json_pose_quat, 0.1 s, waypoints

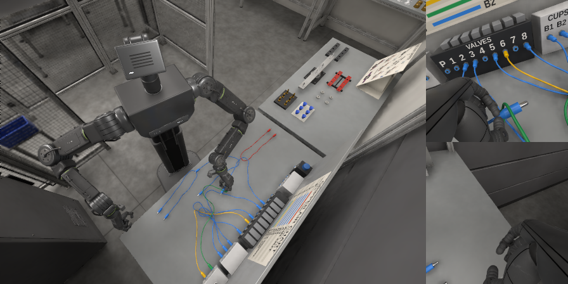R 343 -362 136, 3 52 -85, 72 -60 -34, 10, tips 14 23 90, 15 55 92, 6 36 63, -8 34 55, -18 33 50. L 440 122 73, 17 -32 -93, -88 -48 0, 0, tips 15 -32 90, 16 -45 91, 6 -37 55, -8 -36 48, -19 -35 44. Base. Camera 623 -96 1160, -38 26 -89, 53 85 2
{"right": {"position": [0.343, -0.362, 0.136], "rotation": [0.244, -0.887, -0.373, -0.121], "gripper": 0.010, "thumb": [0.014, 0.023, 0.090], "index": [0.015, 0.055, 0.092], "middle": [0.006, 0.036, 0.063], "ring": [-0.008, 0.034, 0.055], "little": [-0.018, 0.033, 0.050]}, "left": {"position": [0.440, 0.122, 0.073], "rotation": [0.094, 0.847, -0.500, 0.157], "gripper": 0.000, "thumb": [0.015, -0.032, 0.090], "index": [0.016, -0.045, 0.091], "middle": [0.006, -0.037, 0.055], "ring": [-0.008, -0.036, 0.048], "little": [-0.019, -0.035, 0.044]}, "base": [0.000, 0.000, 0.000]}

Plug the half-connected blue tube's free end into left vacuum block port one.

{"right": {"position": [0.344, -0.362, 0.136], "rotation": [0.242, -0.886, -0.376, -0.123], "thumb": [0.014, 0.024, 0.090], "middle": [0.006, 0.036, 0.062], "little": [-0.018, 0.033, 0.049]}, "left": {"position": [0.446, 0.187, 0.101], "rotation": [0.144, 0.909, -0.366, 0.141], "thumb": [0.015, -0.037, 0.088], "index": [0.016, -0.042, 0.089], "middle": [0.006, -0.037, 0.054], "ring": [-0.009, -0.035, 0.048], "little": [-0.018, -0.035, 0.043]}}
